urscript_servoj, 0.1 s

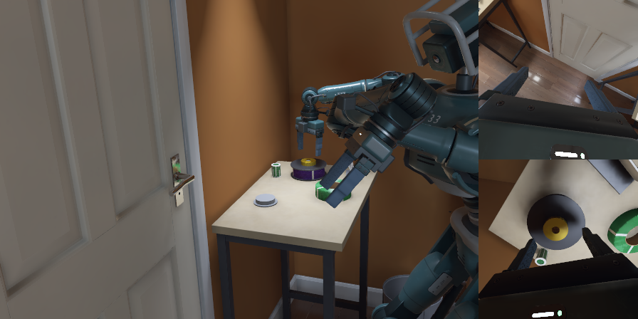R joints 46 93 -54 84 -87 81 134, 357 -606 106, 3 0 -100, -60 80 -2, 90. L joints 105 -19 66 117 -73 -109 84, 417 440 372, 66 8 -75, -4 -99 -14, 110. Torso joints 364. Base. Camera 530 1272 719, 5 -95 -32, -100 -3 -6
servoj([0.8099, 1.6244, -0.9338, 1.4602, -1.5183, 1.4185, 2.3436]) # right
rq_move(47) # right
servoj([1.8401, -0.3301, 1.1553, 2.0371, -1.2748, -1.8963, 1.4680]) # left
rq_move(0) # left
set_torso([0.364])
set_base([0.000, 0.000, 0.0000])

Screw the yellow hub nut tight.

servoj([0.8185, 1.7880, -0.9327, 1.7114, -1.5159, 1.3583, 2.4756]) # right
rq_move(33) # right
set_base([0.000, 0.000, 0.0001])
